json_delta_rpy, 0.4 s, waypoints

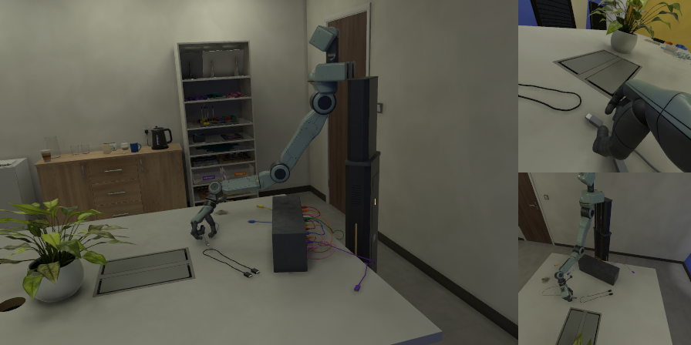R 554 413 773, -31 19 -93, 52 86 1, 16, tips 22 32 129, 23 81 130, 8 52 89, -13 48 80. Base. Camera -530 1866 1574, 45 -85 -26, -89 -45 -5

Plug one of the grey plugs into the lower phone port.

{"arm": {"position": {"x": -8.5, "y": 8.2, "z": -23.5}, "rotation": {"roll": 0.0, "pitch": 0.0, "yaw": 2.0}, "thumb": {"thumb_x": 0.0, "thumb_y": -0.1, "thumb_z": 0.7}, "index": {"index_x": -0.2, "index_y": -0.2, "index_z": 0.5}, "middle": {"middle_x": 0.0, "middle_y": -0.4, "middle_z": -0.7}, "ring": {"ring_x": -0.6, "ring_y": -0.2, "ring_z": 0.1}}, "base": {"forward": -0.1, "left": 0.0, "turn_left": 0.0}}
